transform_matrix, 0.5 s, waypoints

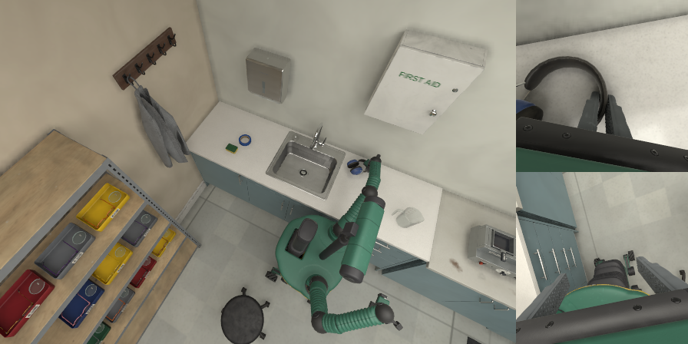R 322 -180 1257, 21 19 -96, -1 -98 -20, 110. L 96 819 931, 6 32 -95, 93 -37 -7, 13. Base. Camera -187 -443 2669, -25 41 -88, 87 49 -2
right matrix: 0.978 -0.010 0.210 0.322 -0.052 -0.980 0.194 -0.180 0.203 -0.200 -0.958 1.257; gripper: 0.110
left matrix: 0.368 0.928 0.055 0.096 0.875 -0.366 0.317 0.819 0.314 -0.068 -0.947 0.931; gripper: 0.013
base: 0.000 0.000 0.000

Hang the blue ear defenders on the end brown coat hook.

right matrix: 0.978 -0.010 0.209 0.322 -0.052 -0.980 0.194 -0.179 0.203 -0.201 -0.958 1.258
left matrix: 0.339 0.940 0.021 0.091 0.873 -0.323 0.365 0.817 0.350 -0.105 -0.931 0.973; gripper: 0.000
